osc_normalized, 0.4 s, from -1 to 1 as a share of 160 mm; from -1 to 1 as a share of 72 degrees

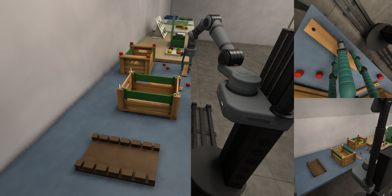R 324 -547 794, 1 0 -100, -100 7 -1, 59. Base. Camera 398 798 1361, 17 -81 -56, -97 -22 3

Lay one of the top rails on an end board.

[0.020, 0.030, 0.188, 0.000, 0.000, 0.000, 0.22, 0.000, 0.000, 0.000]
